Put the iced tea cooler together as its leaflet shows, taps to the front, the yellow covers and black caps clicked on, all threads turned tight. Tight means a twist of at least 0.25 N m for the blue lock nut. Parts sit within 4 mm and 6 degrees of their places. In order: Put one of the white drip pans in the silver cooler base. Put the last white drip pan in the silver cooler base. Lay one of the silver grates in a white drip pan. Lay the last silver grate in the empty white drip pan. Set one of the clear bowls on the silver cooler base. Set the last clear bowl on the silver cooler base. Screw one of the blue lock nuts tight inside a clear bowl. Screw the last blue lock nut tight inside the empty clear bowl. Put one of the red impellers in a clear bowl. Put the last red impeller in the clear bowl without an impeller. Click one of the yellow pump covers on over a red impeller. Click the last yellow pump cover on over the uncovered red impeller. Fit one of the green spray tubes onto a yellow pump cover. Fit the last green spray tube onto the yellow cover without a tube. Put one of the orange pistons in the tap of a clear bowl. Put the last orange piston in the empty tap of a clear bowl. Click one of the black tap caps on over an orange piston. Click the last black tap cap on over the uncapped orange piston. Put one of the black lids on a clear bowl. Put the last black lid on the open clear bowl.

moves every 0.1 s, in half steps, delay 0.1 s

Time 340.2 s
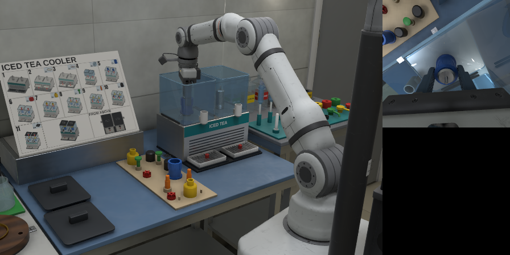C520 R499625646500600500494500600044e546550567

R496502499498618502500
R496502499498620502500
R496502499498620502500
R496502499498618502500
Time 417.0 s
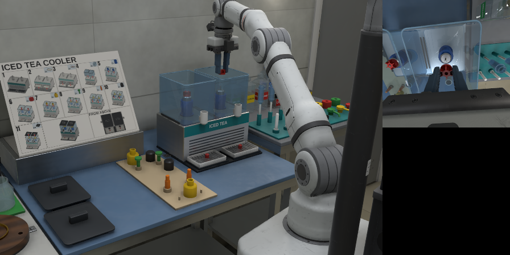C520 R530604667500600499582501557025e559559580

hold
hold
R500498500
R500500500
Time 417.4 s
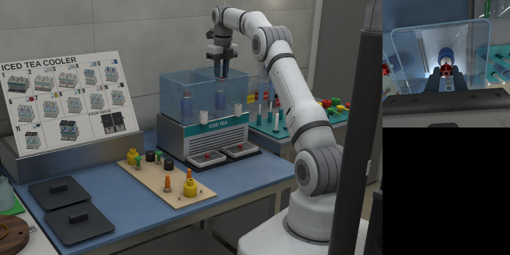C520 R530609668500600499582501557025e559557579

R500504500
R498514500502500502500
R498522502
R500522502
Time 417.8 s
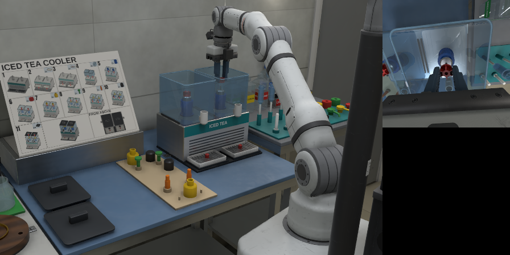C520 R530610668499600500582500557025e559557579

R500520502
R500520500
R500520498
R500518500
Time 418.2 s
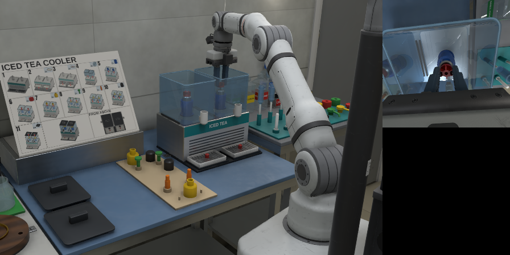C520 R530615668499600500582501557025e559557579

R500514500
hold
hold
R500502500500500500510
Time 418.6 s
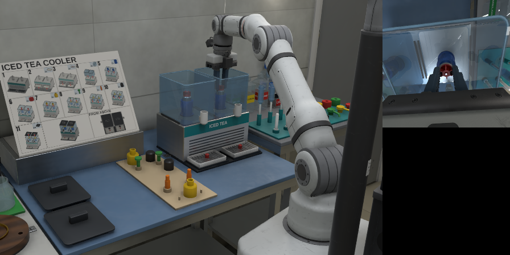C520 R530617668499600501582501557025e559557579

hold
hold
hold
R500496500
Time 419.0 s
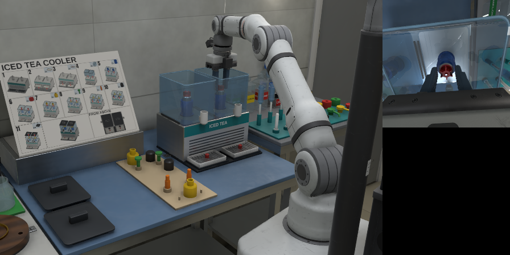C520 R530618668499600500582501557035e559557579

R500474498
R500446498
R500412498
R495396495
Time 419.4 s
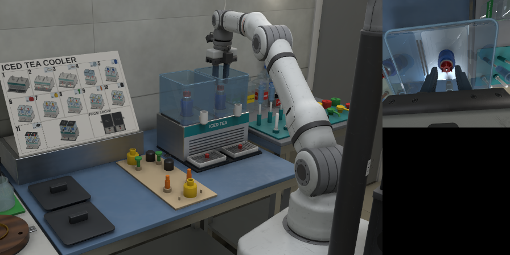C520 R530611668499600501582500557035e559557579

R477400483
R454414466
R427436448
R405456433
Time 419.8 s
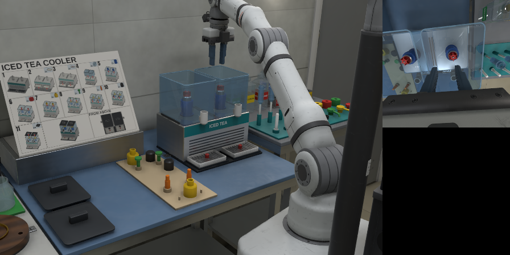C520 R524592664499600501582500557035e556559579

R391476423
R389490420
R389504422498500500500
R389514422
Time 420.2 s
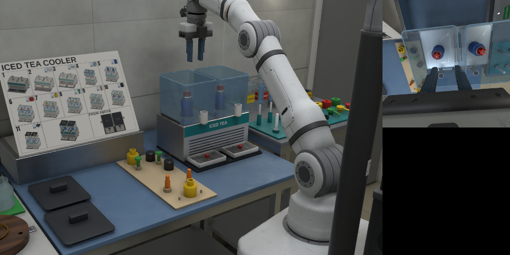C520 R503588649499600501582500557035e548553570

R389526424
R391532423
R394540425
R396550429
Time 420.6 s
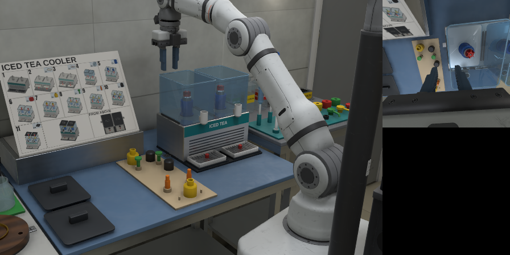C520 R481593633500600500582500557035e539550562

R400562430
R405570435
R419584443
R435598455
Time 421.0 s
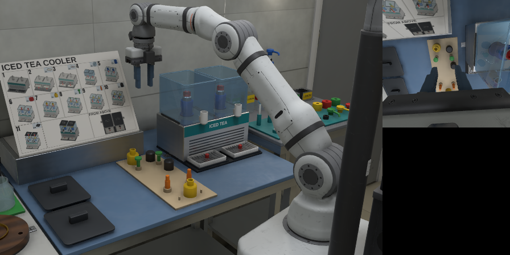C520 R461606619500600500582500557035e530551556

R459614472
R480622487
R493628497
R498626500
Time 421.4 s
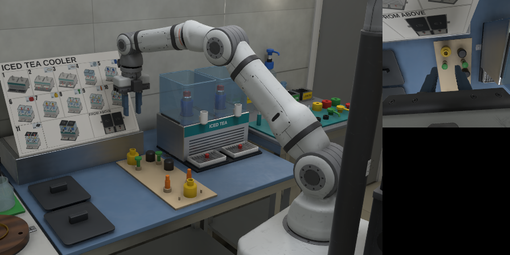C520 R454629614500600500582500557035e525555554

R498606500
R500582500
R502544500
hold
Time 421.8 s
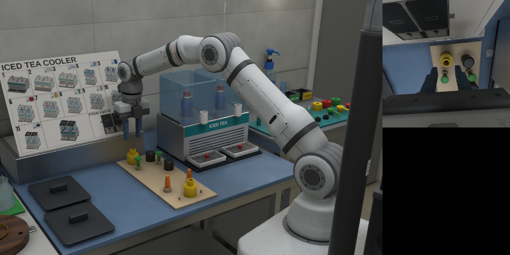C520 R454649614500600500582500557035e522560557

R500498500500500500500
hold
hold
R498518500
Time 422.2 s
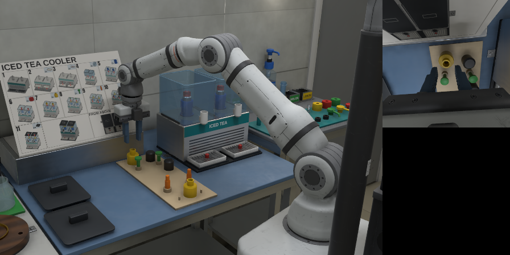C520 R454650614500600500582500557035e521560557

R498534502
R498546500
R500542500
R500534500500498500500
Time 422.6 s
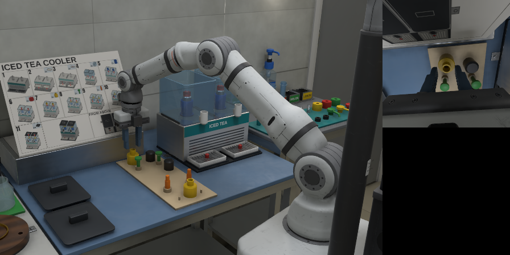C520 R453656614500600500582500557035e520562558

R500526500
R500514500
hold
hold
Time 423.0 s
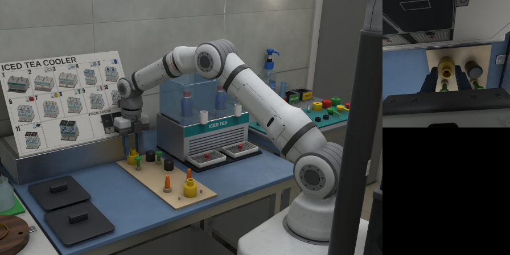C520 R453661614500600500582500558035e519565559

R502500500500500500465
hold
hold
hold
hold
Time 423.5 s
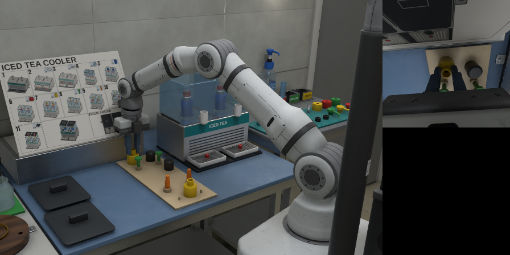C520 R454661614500600500582500558021e519565559

hold
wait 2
R500478500
R500452500
R500416500
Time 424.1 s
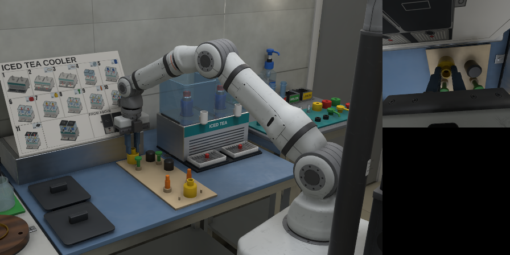C520 R454659614500600499582500558020e519564559

R502394498
R500374500
R502366500
R502364502
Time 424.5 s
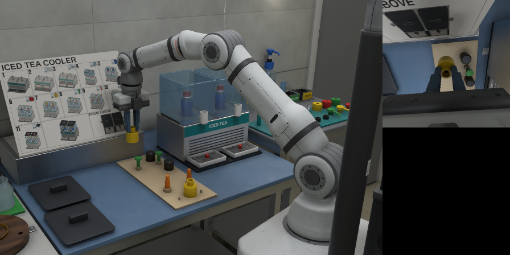C520 R454637614500600500582500558020e523558556

R509364503
R522370513
R538376525500502500500
R557388540
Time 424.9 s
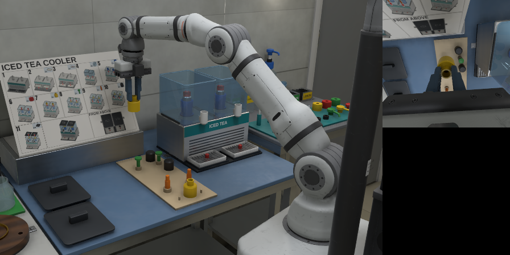C520 R456610616500600500581500558020e526553554

R572398550
R584414558
R593426565
R600444570
